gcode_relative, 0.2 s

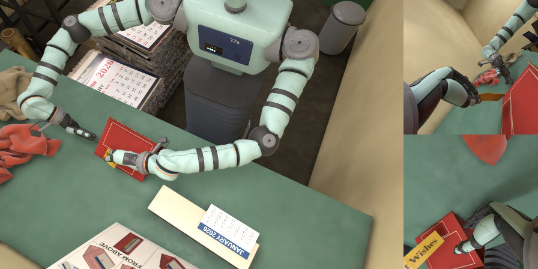R 529 -326 42, 0 98 -22, -25 -21 -95, 36, tips 10 -2 105, 17 42 103, 3 52 105. L 576 -178 116, 1 -63 -78, -37 72 -59, 0, tips 12 -26 105, 17 -37 99, 4 -38 98. Base. Camera 749 175 904, -41 -15 -90, -40 92 2

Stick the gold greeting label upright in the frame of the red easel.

T1 G91 G1 X-5.7 Y2.6 Z-3.0 A-1.5 B5.8 C-2.4 S36.0
T2 G91 G1 X6.6 Y7.2 Z-6.4 A-1.5 B3.7 C-0.1 S0.0
